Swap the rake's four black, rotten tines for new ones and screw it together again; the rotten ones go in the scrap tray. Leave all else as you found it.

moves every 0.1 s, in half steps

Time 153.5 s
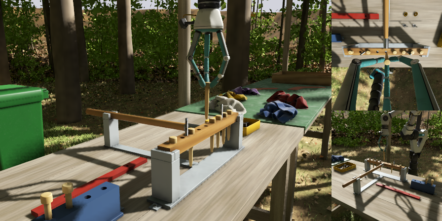C511 R531518462500600500590500544014t500487698i513507699m489507699e557409379

R508550494
R505562496
R501578497
R497592497498500501500
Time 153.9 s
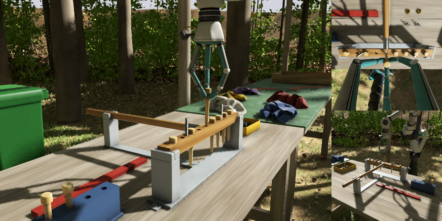C511 R531528461500600500590500544007t500490698i509505697m493505697e555411382

R494604496t500510497m514492495
R494596496i485492494
R498576495
R500556496m514492494
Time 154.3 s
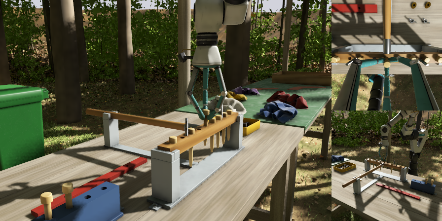C511 R530543461500600499590500544007t500490698i509505697m493505698e550414389

R500532496
hold
hold
R501500497
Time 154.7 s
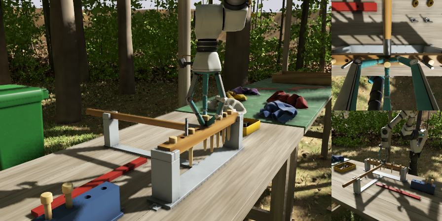C511 R530546461500600500590500544007t500490698i509505697m493505698e549414391

hold
Rm513490494
Rt500507498i488493496m510493496
Rt500502499i496498499m503498499
Rt500499500i501500500m500501500
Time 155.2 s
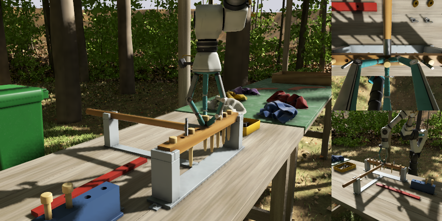C511 R530546461500600500590500544008t500490698i510506698m492505698e549414391

Rt500499500i501500500m499501500
Rt500498500i501501500m499501500
Rt500497500i501501500m498500500
Rt500494500i505503500m494503500
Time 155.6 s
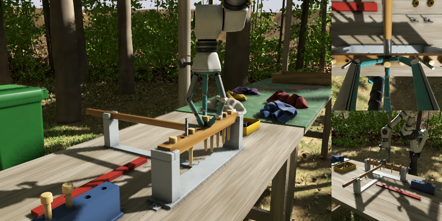C511 R529546461500600500590500544012t500488698i512507698m491507698e549414391

Rt500493501i506503501m492503501
Rt500494501m493503501
hold
R502488499i501501500
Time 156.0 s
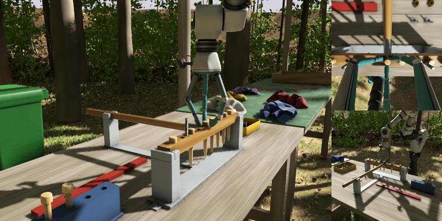C511 R529546461500600500590501544027t500480699i517510699m483510699e549414391

R502462499t500499500i501501500
R501436497m499500500
R499418494
R491416484
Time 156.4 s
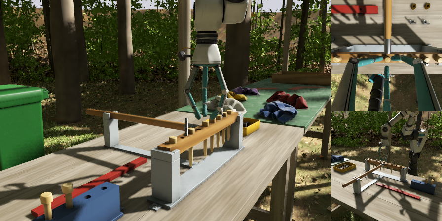C511 R529539461499600500590501544029t500479699i518511699m482510699e552413387

R471430463
R445450434
R419472409
R402486390
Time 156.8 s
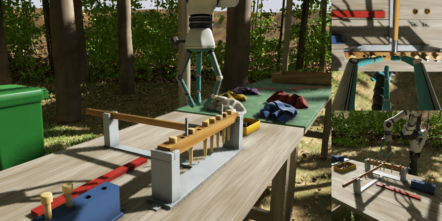C511 R522530453500600500590500544029t500479699i518511699m482510699e553413377

R393498379
R389504376
R388512374
R388516374
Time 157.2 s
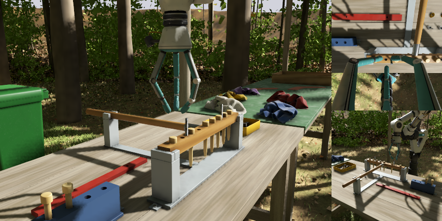C511 R505530435500600500590500544029t500479699i518511699m482510699e551420363

R390522373
R390524373
R391526375
R391528375
